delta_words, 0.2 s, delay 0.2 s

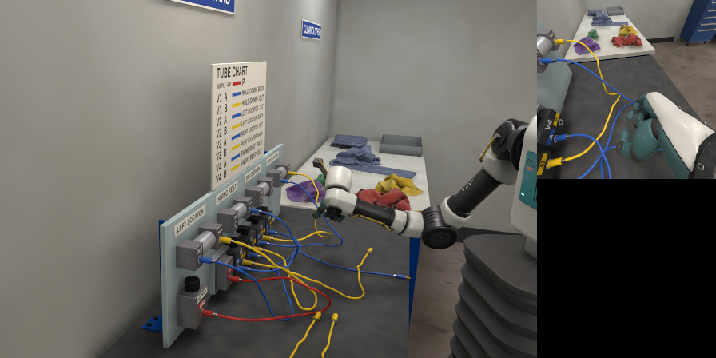R 187 521 1448, -47 82 32, 70 12 70, 10, tips 18 29 107, 18 65 108, 6 44 74, -10 41 66, -22 39 59. Base. Camera 1510, 1 26 96, 100 -3 0

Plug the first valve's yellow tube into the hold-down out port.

R right 1 up 3 near 5 tipaway 0t500499500i500499500m500500500r500500500l500500500 B501563474
